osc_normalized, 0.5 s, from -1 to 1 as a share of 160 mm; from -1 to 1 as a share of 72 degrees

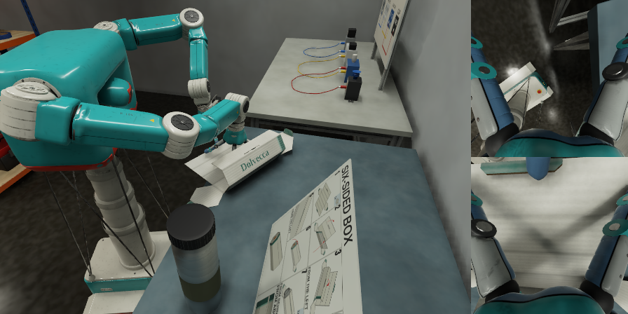R 481 9 793, -7 -6 -100, 99 -10 -6, 126, tips 0 -105 99, 105 0 99, 0 104 100, -104 0 100. L 403 178 805, 17 14 -98, 96 18 20, 126, tips 0 105 99, 104 0 100, 0 -104 100, -105 0 99. Base. Camera 451 -826 1430, 3 80 -60, 100 -6 -2

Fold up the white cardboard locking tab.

[0.004, 0.003, -0.003, -0.001, -0.005, 0.002, -1.00, 0.000, 0.000, 0.000, 0.000, 0.000, 0.000, 0.000, 0.003, -0.007, 0.000, 0.000, 0.000, 0.006, -0.012, -0.039, 0.000, 0.000, 0.000, -1.00, 0.000, 0.000, 0.000, 0.000, 0.000, 0.000, 0.000, 0.000, 0.000, -0.007, 0.000, -0.009, 0.000, 0.000, 0.000]
